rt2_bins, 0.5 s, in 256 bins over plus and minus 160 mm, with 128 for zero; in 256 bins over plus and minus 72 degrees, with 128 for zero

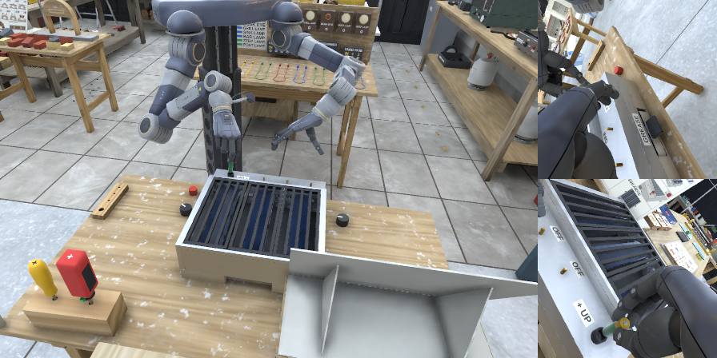R 451 -235 168, 16 -14 -98, 97 -17 18, 5, tips 15 36 125, 25 55 126, 6 56 125, -10 42 56, -22 41 51. L 515 -22 159, 26 -22 -94, 65 76 0, 96, tips 15 31 112, 21 -124 112, 4 -125 114, -12 -125 109, -29 -120 89. Base. Camera 1248 -620 761, -66 44 -61, 53 85 4

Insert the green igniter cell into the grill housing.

0 129 128 122 130 133 127 255 128 128 128 128 128 128 128 128 128 128 128 128 128 128 128 128 128 128 128 128 128 0 128 128 128 128 128 128 128 128 128 128 128 128 128 128 128 128 128 128
